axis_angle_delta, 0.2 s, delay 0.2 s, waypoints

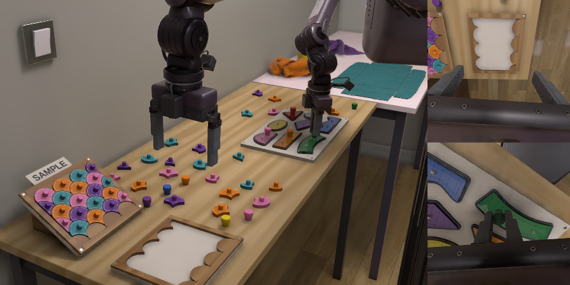R 224 -226 42, 0 0 -100, -33 94 0, 18. L 463 409 235, 0 0 -100, -93 36 0, 110. Base. Camera 251 1197 609, 18 -90 -40, -98 -20 1

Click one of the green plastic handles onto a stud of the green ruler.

right position: 0.0 0.1 -1.6; rotation: -0.95 -0.24 0.20 0.3; gripper: 0.0
left position: 0.0 0.0 0.0; rotation: -0.79 0.59 0.15 0.3
base: -0.1 -0.1 0.0
